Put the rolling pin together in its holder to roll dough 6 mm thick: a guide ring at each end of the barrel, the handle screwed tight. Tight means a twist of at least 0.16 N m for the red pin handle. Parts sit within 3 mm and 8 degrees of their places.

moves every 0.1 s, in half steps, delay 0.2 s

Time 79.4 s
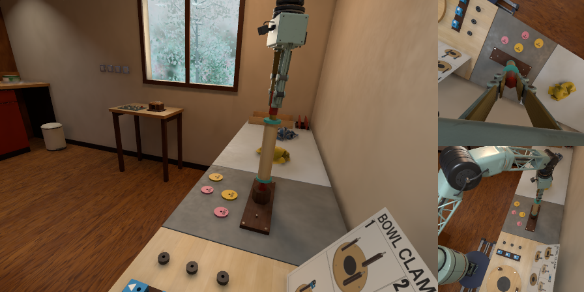C521 R550525431500600500503500600027e456398373

R500500500500582500500
R500500500500582500500
R500500500500578500500
R500500500500566500500
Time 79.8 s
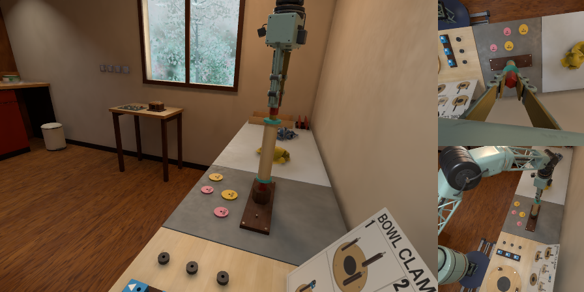C521 R550525431500600500559500581027e456398373

R500500500500550500500
R500500500500536500500
R500500500500528500500
R500500500500518500500
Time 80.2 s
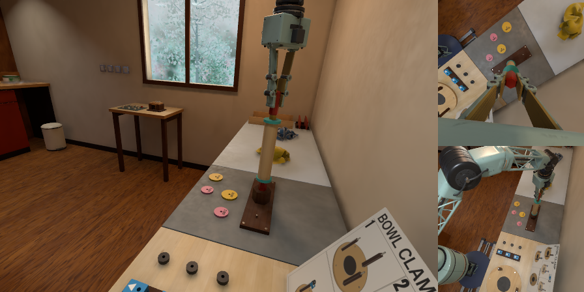C521 R550525431500600500588500547028e456398373

hold
hold
R500500500500502500513
hold
hold
